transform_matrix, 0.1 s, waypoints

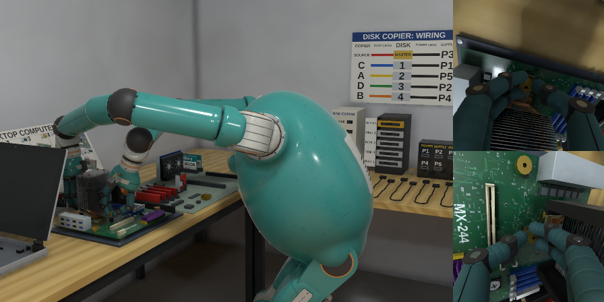R 490 204 49, 41 -7 -91, 90 -14 42, 4, tips 0 -9 143, 12 8 145, -12 14 147. L 609 162 52, -13 1 -99, -9 -100 0, 5, tips 0 12 144, 12 -9 145, -12 -12 146. Base. Camera -86 1540 500, 17 -97 -19, -98 -18 -1
right matrix: 0.155 0.897 0.414 0.490 0.988 -0.136 -0.075 0.204 -0.011 0.420 -0.907 0.049; gripper: 0.004; thumb: 0.000 -0.009 0.143; index: 0.012 0.008 0.145; middle: -0.012 0.014 0.147
left matrix: 0.987 -0.095 -0.131 0.609 -0.094 -0.996 0.010 0.162 -0.132 0.003 -0.991 0.052; gripper: 0.005; thumb: 0.000 0.012 0.144; index: 0.012 -0.009 0.145; middle: -0.012 -0.012 0.146
base: 0.000 0.000 0.000

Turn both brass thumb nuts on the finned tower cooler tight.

right matrix: 0.412 0.827 0.384 0.490 0.911 -0.369 -0.182 0.203 -0.009 0.425 -0.905 0.050; gripper: 0.000; thumb: 0.000 0.016 0.128; index: 0.012 -0.009 0.137; middle: -0.012 -0.015 0.131
left matrix: 0.969 -0.211 -0.131 0.610 -0.210 -0.977 0.025 0.162 -0.133 0.003 -0.991 0.052; gripper: 0.000; thumb: 0.000 -0.018 0.125; index: 0.012 0.012 0.134; middle: -0.012 0.015 0.132
